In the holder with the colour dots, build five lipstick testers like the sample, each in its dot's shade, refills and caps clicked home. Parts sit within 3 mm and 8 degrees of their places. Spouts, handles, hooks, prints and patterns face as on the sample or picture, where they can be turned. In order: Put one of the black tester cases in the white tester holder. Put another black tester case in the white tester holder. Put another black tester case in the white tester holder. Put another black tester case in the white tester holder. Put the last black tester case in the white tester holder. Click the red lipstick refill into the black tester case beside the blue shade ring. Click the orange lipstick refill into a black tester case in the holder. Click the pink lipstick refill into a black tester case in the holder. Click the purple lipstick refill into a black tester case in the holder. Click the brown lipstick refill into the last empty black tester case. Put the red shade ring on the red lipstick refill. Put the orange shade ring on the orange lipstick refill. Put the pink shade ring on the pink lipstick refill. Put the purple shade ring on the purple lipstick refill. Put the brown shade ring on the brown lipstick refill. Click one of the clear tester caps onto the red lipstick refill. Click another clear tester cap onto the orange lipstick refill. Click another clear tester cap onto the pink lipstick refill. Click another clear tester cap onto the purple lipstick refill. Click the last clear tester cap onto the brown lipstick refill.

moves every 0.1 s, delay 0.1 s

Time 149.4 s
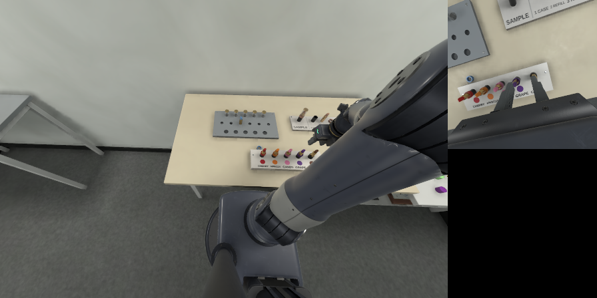C559 R600632340501598521600500497038e552521278

R553515518
R554516518498500499500
R553516518498501499500
R553516518498501499500
R553516518498500500500
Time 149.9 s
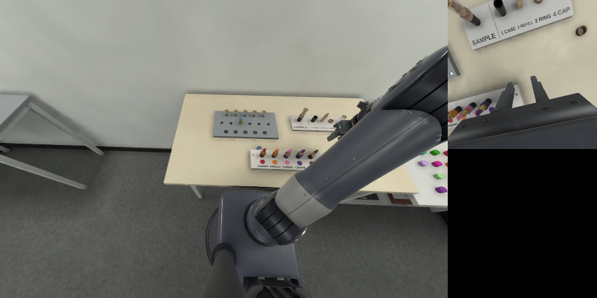C559 R631641351500599516600501496038e577534297

R553516518498500500500
R554516518498500499500
R554516518498500499500
R552515518498500499500
R548515516498500499500
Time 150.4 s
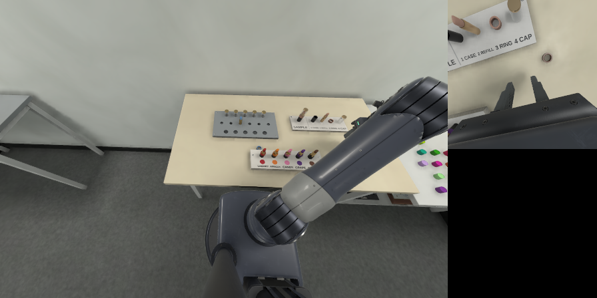C559 R660650360500599512600501497038e598556309

R540514514
R526511510499500499500
R514508505
R505504502
R501500500501500500500
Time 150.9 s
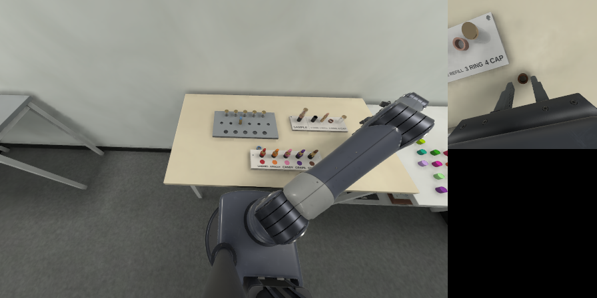C559 R673656365500600509600500497038e607572313

hold
hold
hold
hold
hold
R499499499
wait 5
R499506500
